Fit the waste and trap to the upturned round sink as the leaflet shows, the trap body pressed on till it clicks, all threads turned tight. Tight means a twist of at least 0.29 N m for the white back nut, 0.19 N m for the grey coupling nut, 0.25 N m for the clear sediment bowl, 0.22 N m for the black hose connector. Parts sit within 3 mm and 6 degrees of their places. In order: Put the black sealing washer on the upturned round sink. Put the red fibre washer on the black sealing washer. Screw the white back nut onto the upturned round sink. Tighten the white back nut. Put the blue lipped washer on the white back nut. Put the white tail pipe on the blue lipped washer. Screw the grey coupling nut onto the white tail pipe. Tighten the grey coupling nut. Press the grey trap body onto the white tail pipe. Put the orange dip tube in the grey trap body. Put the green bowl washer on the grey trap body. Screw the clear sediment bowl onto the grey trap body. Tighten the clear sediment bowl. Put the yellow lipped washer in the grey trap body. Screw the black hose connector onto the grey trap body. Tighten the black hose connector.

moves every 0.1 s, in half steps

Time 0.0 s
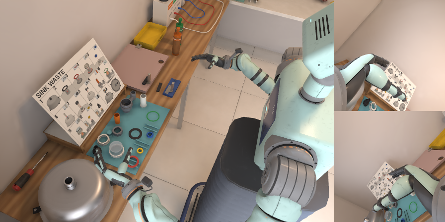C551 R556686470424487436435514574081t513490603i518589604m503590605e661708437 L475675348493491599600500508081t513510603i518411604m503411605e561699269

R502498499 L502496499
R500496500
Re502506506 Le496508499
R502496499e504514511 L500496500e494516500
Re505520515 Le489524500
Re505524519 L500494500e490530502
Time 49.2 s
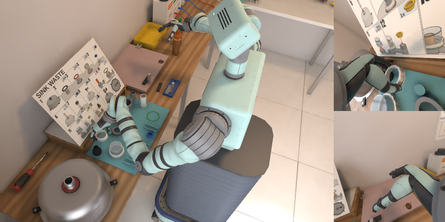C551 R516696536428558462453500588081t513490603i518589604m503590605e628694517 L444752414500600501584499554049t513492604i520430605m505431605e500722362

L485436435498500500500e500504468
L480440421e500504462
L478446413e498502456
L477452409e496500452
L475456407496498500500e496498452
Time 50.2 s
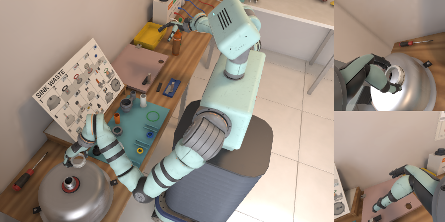C551 R516696536428558462453500588081t513490603i518589604m503590605e628694517 L432727366500600499584500554049t513492604i520430605m505431605e499720336

L477466409t503478497
L478476413
L483500433
L490522457
L495518480498500502500
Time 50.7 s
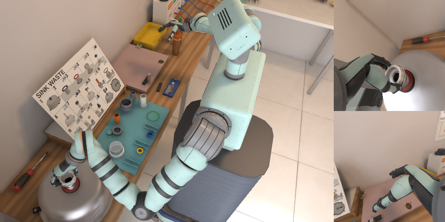C551 R516696535428558462453500588081t513490603i518589604m503590605e628694517 L427726348501600497584501554049t514492605i520430605m505431605e499714320

L500504494
hold
hold
Lt500478497
hold
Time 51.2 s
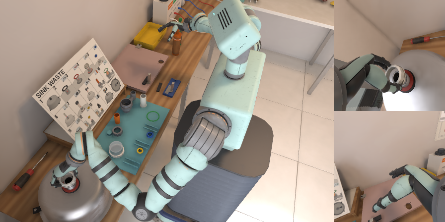C551 R516696535428558462453500588081t513490603i518589604m503590605e628693517 L427727348500600497584502554049t514492605i520430605m505431605e500713319

L502506498502500500500
L502522500502500498500
L502528500
L502522498
L502514498
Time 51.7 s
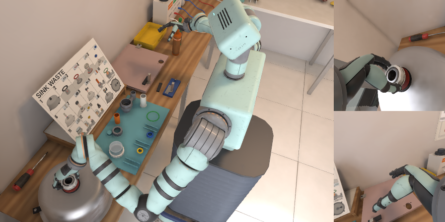C551 R516696535428558462453500588081t513490603i518589604m503590605e628693517 L427733348501600497584501554049t513492605i520430605m505431605e501714318

L502510498
L502508498
hold
hold
hold
L502502498500510500500e501490482
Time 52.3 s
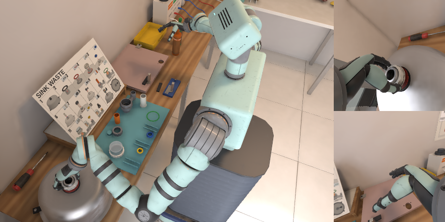C551 R516696536428558462453500588081t513490603i518589604m503590605e628694517 L427734348501600497584501554049t513492605i520430605m505431605e502714317

L500502498500522500500
L500502498500542500500
L500502498500562500500
L500504498502582500500
L500504498502596500500
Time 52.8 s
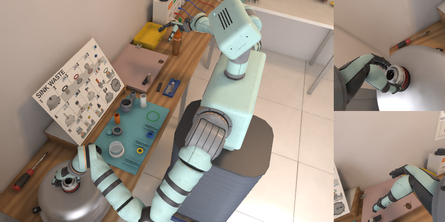C551 R516696535428557462453500588081t513490603i518589604m503590605e628694517 L427734348499600497600501509049t513492604i520430605m505431605e505705303

L500504500500600500500
L500502500500602500500e506458464
L500502500502602500500
L500502500502602500500e478482503
L500502500502602500500
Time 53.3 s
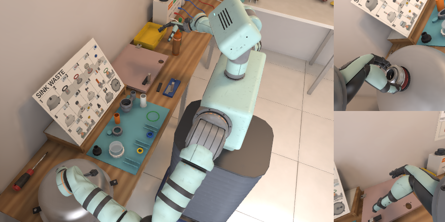C551 R516696535428558462453500588081t513490603i518589604m503590605e628694517 L427734349498600498571500430049t513492604i520430605m505431605e504694295

L500502500502602500500
L500502500500602498500e439496549
L502502502500598500500
L502500502500586500500
L502500500500568500500
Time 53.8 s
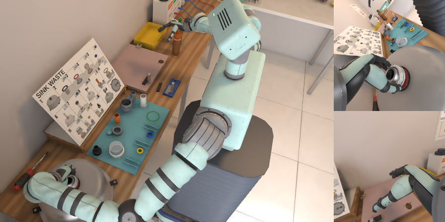C551 R516696535428558462453500588081t513490603i518589604m503590605e628694517 L427734349497600501479501402049t513492605i520430605m505431605e489692307

L502500500500540500500
hold
hold
L502498498498500498500t500483498i499508499m501508498
L502498496496498496500t500494500i500503500m500503500
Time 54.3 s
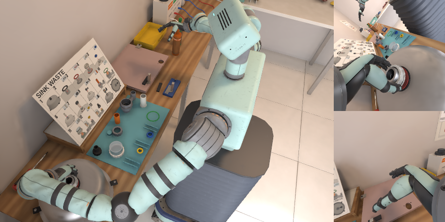C551 R516696535428558462453500588081t513490603i518589604m503590605e628694517 L427734349498600501462500407049t513492605i520430605m505431605e486690310

L502498496498492496500t500501500i500499500m500499500
L504498496500486498500t501502500i500499500m500499500
L504498496500470500500t501502500i500498500m500498500
L502498498500450500500t501502500i500498500m500498500
L502498498500426500500t500504500i500495500m500495500
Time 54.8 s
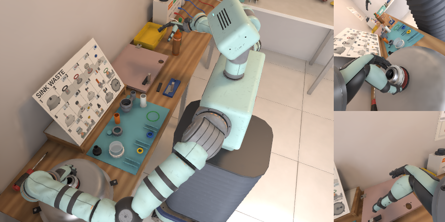C551 R516696535428558462453500588081t513490603i518589604m503590605e628694517 L427734349500600500486500401054t513495605i520427605m505428605e490691306

L502498498500408500500i500496500m500495500
L502496498500400502500m500496500e562510453
L500496500502398502500t500501500m500499500
L500496502502400502500
L502498502502400502500e527504481
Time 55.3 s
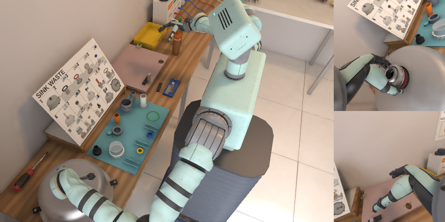C551 R516696535428558462453500588081t513490603i518589604m503590605e628693517 L427734348501600499571499429062t513498605i520424605m505423605e504692294

L502496502502400502500
L502496502500398502500e501532520
L502496500500398502500
L500494500500398502500
L500496500498398502500
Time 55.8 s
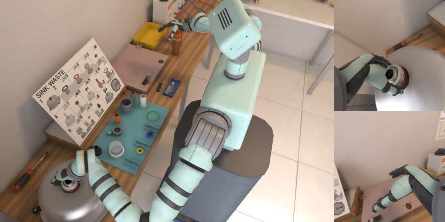C551 R516696535428558462453500588081t513490603i518589604m503590605e628693517 L427734348501600501598499518062t513498605i520424605m505423605e503700300

L500496500498398500500
L500496500498398500500e470570617
L500494500496398502500e482582655
L496492502496398502500t499499500e495578708
L500494502498398500500e496542730
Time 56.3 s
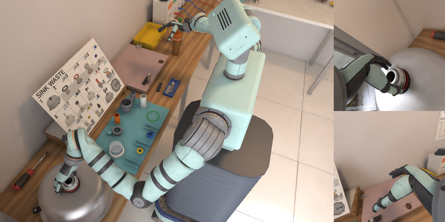C551 R516696535428558462453500588081t513490603i518589604m503590605e628693517 L426733348499600502541499591063t513499604i520423605m505424605e497719338

L508502502496398498500
L508504502494402496500t500499500
L506500502496416498500e464438614
L504498502496434498500
L504498502496464498500
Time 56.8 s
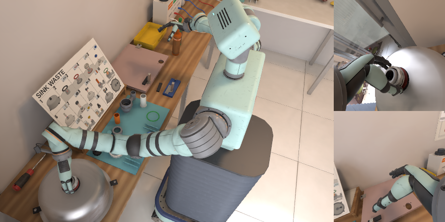C551 R516696536428558462453500588081t513490603i518589604m503590605e628694517 L427734348499600502464498593061t512497604i520423605m505424605e489709375

L502498502498488500500
hold
hold
Lt500497500i500503500m500503500
Lt500495500i500505500m500505500
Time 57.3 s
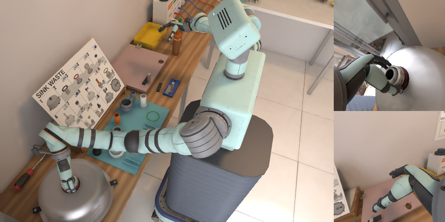C551 R516696536428558462453500588081t513490603i518589604m503590605e628694517 L427734349500600500454500589061t513497604i520424605m505424605e489707377

Lt500495500i500505500m500505500
Lt500495500i500505500m500505500
Lt500495500i500505500m500505500
Lt500498500i500501500m500501500
Lt500493500i500503500m500503500
Lt501487499i499506500m500505499
L502498498500504500500t501486499i499507500m500506499
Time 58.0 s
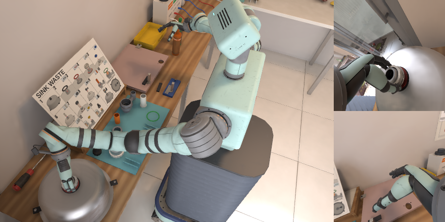C551 R516696536428558462453500588081t513490603i518589604m503590605e628694517 L427734349500600500455500589050t513492604i520429605m505429605e489707377

L502498496500524500500t501485499i499508500m500508499e514516497
L502498496500548500500
L500496496500572500500
L500498496500592500500
L500498496500602500500
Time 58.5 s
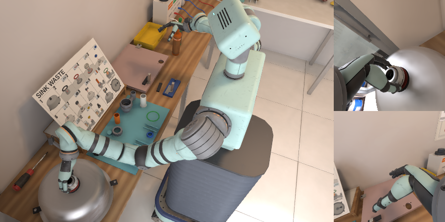C551 R516696536428557462453500588081t513490603i518589604m503590605e628693517 L427734349500600499516501599050t513492605i520430606m505430605e497719367

L500498496502604500500
L502498496502604500500
L502498498502604500500
L500498498502604500500e525492361
L500498498502604500500
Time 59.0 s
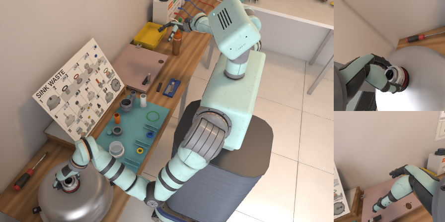C551 R516696535428558462453500588081t513490603i518589604m503590605e628694517 L427734349500600499591500541050t513492605i520430606m505430606e508725334

L502498496502602500500
L500498496502602498500e512448386
L500498498502604498500t499485498
L502500498504604498500
L502500496504602498500e484462467
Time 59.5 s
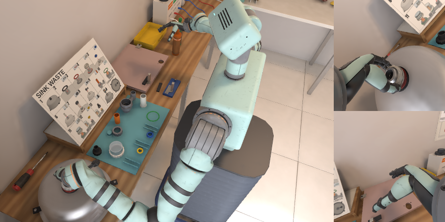C551 R516696535428558462453500588081t513490603i518589604m503590605e628694517 L427734349500600499584499446050t512491605i520429606m505429605e510712307

L500498496502602500500
L500498498502602500500e452468504
L500498498502602498500
L498498498500602498500
L500498498500600498500e428460538
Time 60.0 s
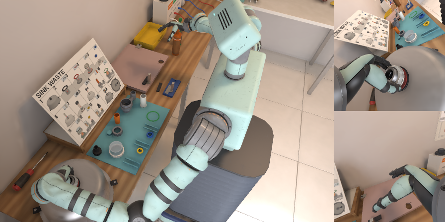C551 R516696535428558462453500588081t513490603i518589604m503590605e628694517 L427734349500600500503500400050t512492604i520429606m505429605e496702308

L500498498500586498500
L500498498500568500500
L500496498500538500500
L500496498498512500500
hold
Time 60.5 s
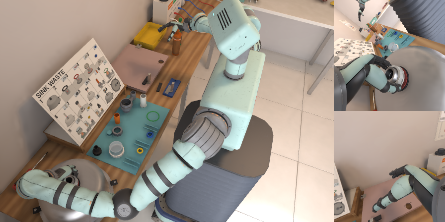C551 R516696535428558462453500588081t513490603i518589604m503590605e628694517 L427734349500600500462500407050t512492604i520429606m505430605e486696315

hold
Lt500489499i500506499m500505499
L500498498500496500500t500496500i500502500m500502500
L500498498500492500500t500501500i500499500m500499500
L502498498500486500500t500502500m500499500
L502498500500470500500t500502500i499498500m500498500
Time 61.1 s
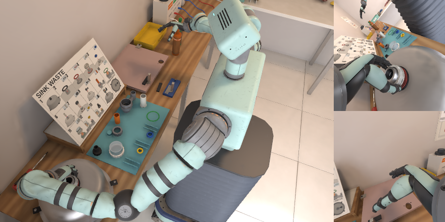C551 R516696535428558462453500588081t513490603i518589604m503590605e628694517 L427734349500600500468500405053t512493604i520428605m505428605e487697314

L502498500500450500500t500502500i500498500m500498500
L502498498500426500500t500504500i500496500m500496500e552534471
L502496498500408500500i500498500
L502496498500402502500
L502498500502400502500i500499500e561536479
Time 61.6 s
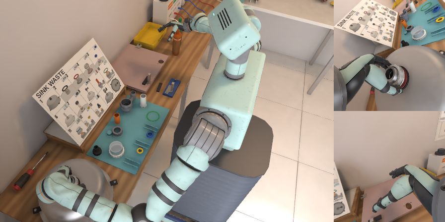C551 R516696535428558462453500588081t513490603i518589604m503590605e628693517 L427734348501600499539499408060t512497604i520425606m505424605e501704306

L502498500502400502500t501500500
L502498500500398500500e540532502
L502498502500400500500
L502498502500400502500e512538537
L502498500500398502500
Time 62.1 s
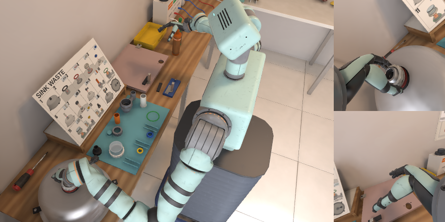C551 R516696535428558462453500588081t513490603i518589604m503590605e628694517 L427734348501600500595499470061t513497604i520424606m505424605e510713308

L502496500500398502500
L502498500498398500500
L500498500498398500500
L500496502496400500500
L502496502496400498500
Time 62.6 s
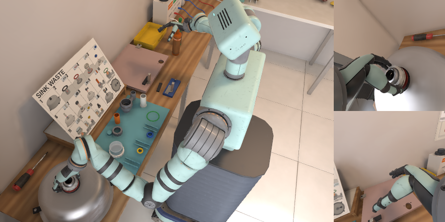C551 R516696535428558462453500588081t513490603i518589604m503590605e628694517 L427734348499600502572500569061t513497604i520424606m505424605e505724336

L504498502498398498500
L504498502498398498500
L502498502496400498500
L502498502496402498500
L502496502496416498500e453426592
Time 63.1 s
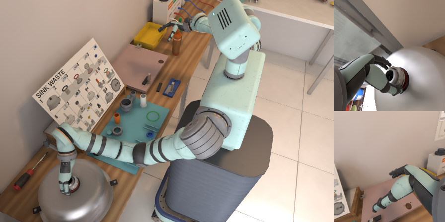C551 R516696536428558462453500588081t513490603i518589604m503590605e628694517 L427734348499600501484498599061t513498604i520424606m505424605e494715372

L502496504498436498500
L504498504498464498500
hold
hold
hold
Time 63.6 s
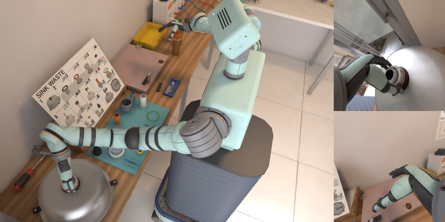C551 R516696536428558462453500588081t513490603i518589604m503590605e628694517 L427734348500600500454500589061t513498604i520424606m505424605e489706380

L500498500t500497500i500502500m500503500
Lt500495500i500504500m500505500
Lt500495500
Lt500495500i500504500m500505500
Lt500495500i500504500m500505500
Lt499500500i500504500m501500500
Lt500498500i500500499m500501500
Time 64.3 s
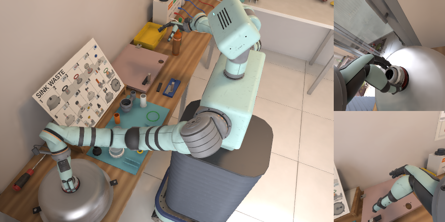C551 R516696536428558462453500588081t513490603i518589604m503590605e628693517 L427734349500600500455500589052t513494604i520429606m505429606e489706380

Lt500492500i500502500m500503499
Lt501486499i499504500m500507499
Lt501485499i499506500m500507499
L502498496500504500500t501485499i499507500m500508499
L500498496500522500500
L500496496500546500500
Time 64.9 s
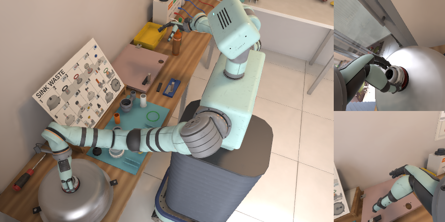C551 R516696536428558462453500588081t513490603i518589604m503590605e628693517 L427734349500600500466500594050t513492605i519429605m505430605e490708379

L500498496502572500500
L500498498502594500500
L500498498500602500500e551564406
L500498498500604500500
L500498496502604500500
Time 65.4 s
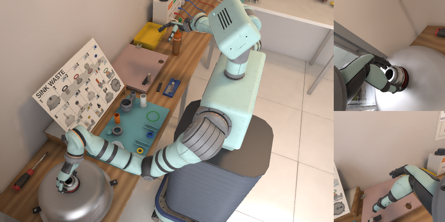C551 R516696535428557462453500588081t513490603i518589604m503590605e628693517 L427734349500600499552500585050t513492605i519429606m505430605e503724359

L500498498502604500500e535520372
L500498498502604500500
L500498498502604500500
L500500498502604500500
L500498498502604500500
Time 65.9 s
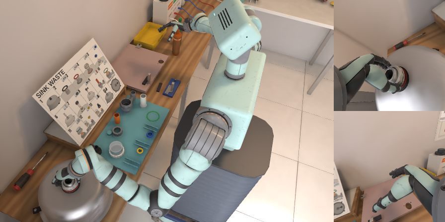C551 R516696535428558462453500588081t513490603i518589604m503590605e628694517 L427735349500600499600500503050t513492605i519430606m505430605e511724326

L500498498502604498500
L500500498502604498500
L500500498504604500500e478462461
L500498498504602500500t499485498
L500498498502604498500e450462495
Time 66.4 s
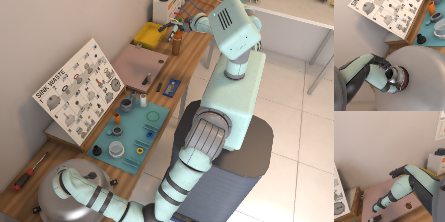C551 R516696535428558462453500588081t513490603i518589604m503590605e628694517 L427735349500600499558500418050t513492605i519430606m505430605e507712310

L500498498500604498500
L500498500500604500500
L500498498500600500500e430452530
L500498498500586498500
L500498498500568500500
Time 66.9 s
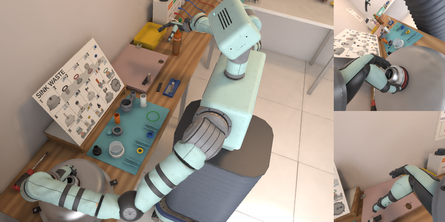C551 R516696535428558462453500588081t513490603i518589604m503590605e628693517 L427735349500600500472500404050t513492604i520430606m505430605e489701315

L500498498500538500500
hold
hold
Lt499489499i500505500m500506499
L500498500500498500500t500496500i500502500m500502500
L500498500500492500500t500501500i500499500m500499500
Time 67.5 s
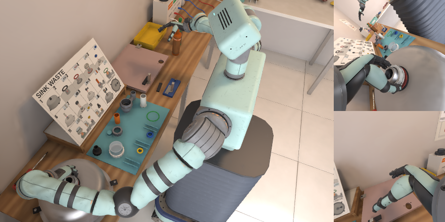C551 R516696535428558462453500588081t513490603i518589604m503590605e628693517 L427735349500600500463500407050t513492604i520429606m505430605e486698317

L502498498500486500500t500501500
L502498498500470500500t500502500i500498500m500498500
L502498500500450500500t500502500i500497500m500498500
L502498498500426500500t500505500i500495500m500495500e551540477
L502496498500408500500t500503500i500497500m500496500
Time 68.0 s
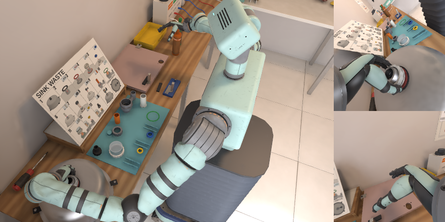C551 R516696535428558462453500588081t513490603i518589604m503590605e628693517 L427735349501600500502500400057t513496604i520425606m505426605e494704313

L502496498500402502500e565546477
L502498500500400502500
L502498500500400500500e554538499
L502496500500400502500
L502498500500400502500e529536525
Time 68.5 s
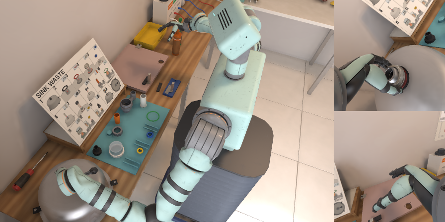C551 R516696535428558462453500588081t513490603i518589604m503590605e628693517 L427735349501600500583499445061t513497604i520424606m505424605e509714310

L502498500500400500500
L502498500500400500500e503538564
L502498500498400500500
L500498502498400500500
L500498502498398500500
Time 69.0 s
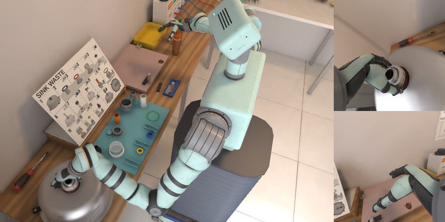C551 R516696535428558462453500588081t513490603i518589604m503590605e628694517 L427735348500600502593499536061t513497604i520424606m505424605e509724329

L502496500496398500500
L502496502496400498500
L502498502496400498500
L502498502496400498500e456462614
L502498502498400498500
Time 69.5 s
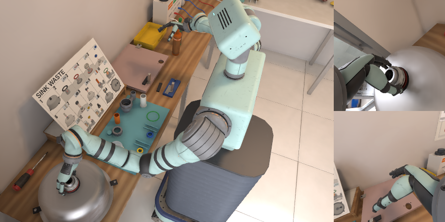C551 R516696536428558462453500588081t513490603i518589604m503590605e628694517 L427735348499600501522499598061t513498604i520424606m505424605e500721364

L502496502498402498500
L502496502496416498500
L502496504498436498500
L502496502498464498500
hold
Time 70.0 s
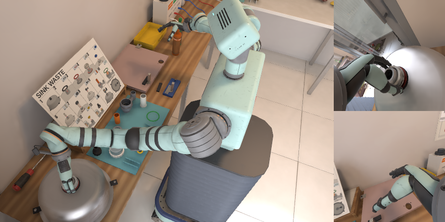C551 R516696536428558462453500588081t513490603i518589604m503590605e628694517 L427735349499600500456499590061t513498604i520424606m505424605e489706380

hold
Lt500497500i500502500m500503500
Lt500495500i500504500m500505500
Lt500494500
Lt500495500i500504500m500505500
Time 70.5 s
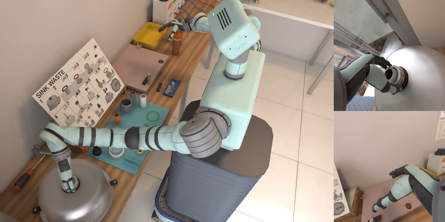C551 R516696536428558462453500588081t513490603i518589604m503590605e628694517 L427735349500600499455500589053t513493604i520428606m505428605e489706380

Lt499500500i500504500m500505500
Li500504500m501500500
Lt500497500i500500499m500501500
Lt501490500i500502500m500503499
Lt501485499i499504500m500506499
Lt501485499i499506500m500507499
L502498498502504500500t501485499i499507500m500508499
L502498496502524500500
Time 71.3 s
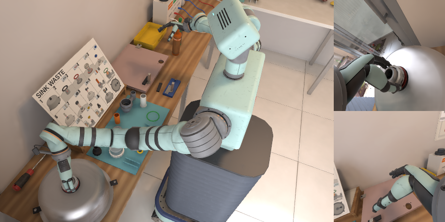C551 R516696536428558462453500588081t513490603i518589604m503590605e628694517 L427735349500600500456500590050t514492605i520429605m505429605e489706380

L502498496500546500500
L500498496500572500500
L500498498500594500500
L502498498500602500500e553564405
L502498496502604500500t499485498
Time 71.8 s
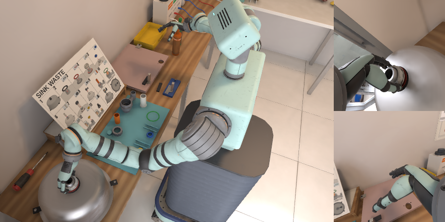C551 R516696536428558462453500588081t513490603i518589604m503590605e628693517 L427735349500600500535500594050t514492605i520429606m505429605e501722365

L500498496502604500500
L500498498500604500500e533520373
L500498498500604500500
L500498496502604498500
L500498496504604498500
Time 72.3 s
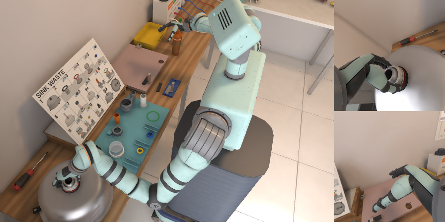C551 R516696535428557462453500588081t513490603i518589604m503590605e628694517 L427735349501600499597500522050t513492604i520430606m505429605e510725332

L500498496504604500500
L500498496502604500500
L500498496502602500500
L500498496504602498500e476460459
L498498496502602498500
